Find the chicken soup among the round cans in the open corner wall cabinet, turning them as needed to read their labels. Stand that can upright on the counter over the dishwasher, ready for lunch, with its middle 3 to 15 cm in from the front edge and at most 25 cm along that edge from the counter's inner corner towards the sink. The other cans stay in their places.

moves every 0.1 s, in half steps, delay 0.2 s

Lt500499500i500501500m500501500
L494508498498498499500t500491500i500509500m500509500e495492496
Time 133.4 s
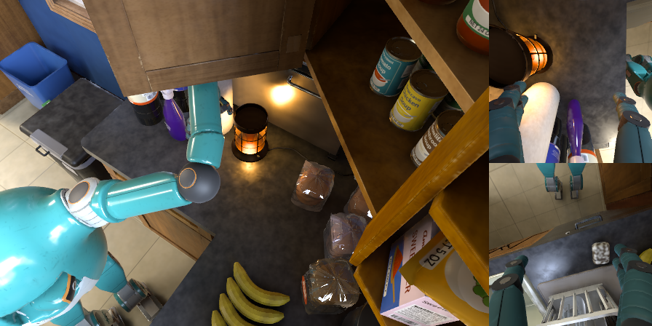C559 R419713247499600500574500567126t500425646i512574647m488574647e365674201 L473700408500600500426500433126t500575645i512426647m488426647e475663336

L484522494495494496500t500488500i500512500m500512500e489480491
L475538486494488492500t500489500i500511500m500511500e489480488
L468554476489482488500t500492500i500511500m500511500e496494489
L480558459489476485500t500493500i500511500m500511500e501506480
L497552445487472484500t500494500i500511500m500511500
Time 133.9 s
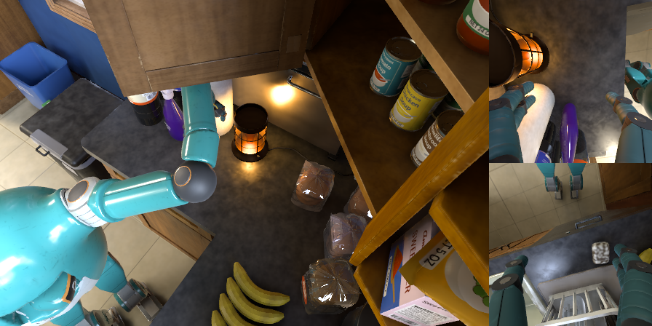C559 R419713247499600500574500567126t500425646i512574647m488574647e365674201 L469706405505600496430500428107t500563646i512439647m488439647e473660335

L519538432489470482500t500494500i500504500m500504500
L539524423490468481500t500494500i500504500m500504500
L559508419491470482500t500502500e479498414
L570496418494472485500t500493501i500510500m500510500e467492406
L574484422494474485500t500497500i500501500m500501500e467502409
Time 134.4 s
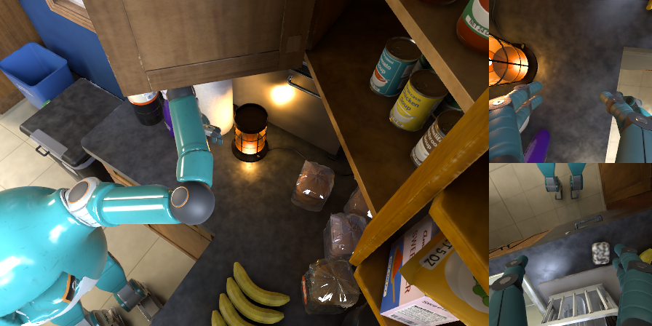C559 R419713247499600500574500567126t500425646i512574647m488574647e365674201 L473717388523597490453502412087t500553646i512450647m488450647e473662324

L575474424494474485500t500494500i500503500m500503500
L575466427494474482500t500499499i500496500m500496500
L574454431495476478500t500500499
L567444439497476476500
L564432447496478473500
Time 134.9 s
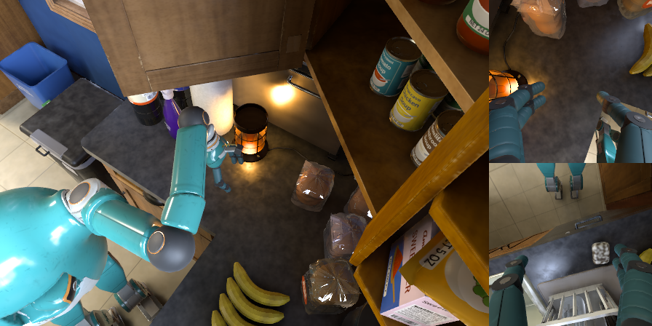C559 R419713247499600500574500567126t500425646i512574647m488574647e365675200 L493711367539592493476503403079t500549646i512453647m488453647e464665300

L557422454496480471500
L551414462497482469500
L544406469499482467500
L539402478502484467500
L534400484502486467500
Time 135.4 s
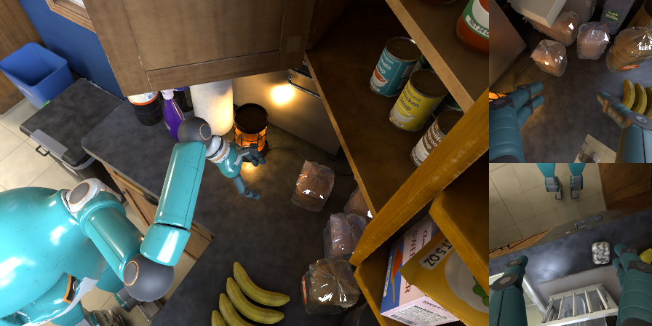C559 R419713247499600500574500567126t500425646i512574647m488574647e365675200 L509690355562579500495504400082t500550645i512451647m488451647e455667287

L529398488502488467500e475484489
L527396489500488466500e482488493
L527396489500488466500e494500495
L530400489503488469500
L530396489502488467500
